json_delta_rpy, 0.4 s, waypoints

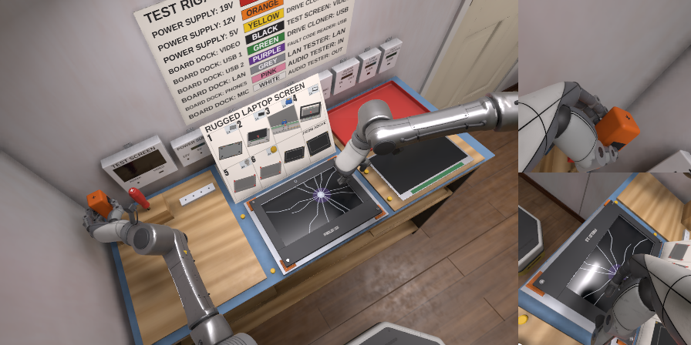R 662 -121 905, 0 -38 -93, 0 93 -38, 18, tips 16 26 122, 17 75 123, 7 47 80, -11 43 71. L 902 597 1002, 95 3 -30, 4 -100 1, 35, tips 14 -24 134, 26 -75 135, 7 -76 135, -12 -77 131. Base. Camera 335 300 1726, 51 -17 -85, -46 -88 -10

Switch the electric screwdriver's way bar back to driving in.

{"right": {"position": {"x": -0.3, "y": -0.2, "z": 0.2}, "thumb": {"thumb_x": -0.2, "thumb_y": 0.1, "thumb_z": 0.0}, "index": {"index_x": 0.0, "index_y": 0.1, "index_z": 0.0}, "middle": {"middle_x": 0.0, "middle_y": 0.0, "middle_z": 0.1}, "ring": {"ring_x": 0.0, "ring_y": 0.0, "ring_z": -0.1}}, "left": {"position": {"x": -1.1, "y": -0.8, "z": -10.9}, "rotation": {"roll": 0.0, "pitch": -0.1, "yaw": 0.0}, "grip": 0.20, "thumb": {"thumb_x": 1.0, "thumb_y": -43.1, "thumb_z": -17.0}, "index": {"index_x": -2.7, "index_y": 24.0, "index_z": -8.0}, "middle": {"middle_x": 0.0, "middle_y": 13.0, "middle_z": -4.0}, "ring": {"ring_x": 0.4, "ring_y": 6.3, "ring_z": -1.7}}}
